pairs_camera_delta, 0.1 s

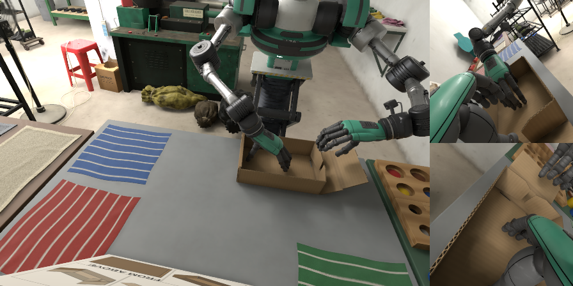R 169 59 782, -3 77 63, 99 12 -9, 96, tips 15 -13 123, 21 106 124, 4 107 125, -13 107 122, -27 101 104. L 342 14 708, -45 64 62, 88 44 18, 55, tips 15 -12 124, 21 -82 125, 4 -82 125, -12 -82 122, -28 -84 109. Base. Camera 1357, 5 -76 -65

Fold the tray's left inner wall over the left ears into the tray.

R: position x=-1 y=+7 z=+6 rotation rx=+0.8 ry=-1.0 rz=+1.5 thumb thumb_x=+0 thumb_y=+0 thumb_z=+0 index index_x=+0 index_y=-1 index_z=+0 middle middle_x=-1 middle_y=+0 middle_z=+1 ring ring_x=+0 ring_y=+0 ring_z=+0 little little_x=-1 little_y=+3 little_z=-2 | L: position x=+29 y=-4 z=-11 rotation rx=-0.4 ry=+1.6 rz=-1.9 thumb thumb_x=+0 thumb_y=-1 thumb_z=+0 index index_x=+0 index_y=+0 index_z=+0 middle middle_x=+0 middle_y=+0 middle_z=+0 little little_x=+0 little_y=+0 little_z=+0 | base forward=+0 left=+0 turn_left=+0.0
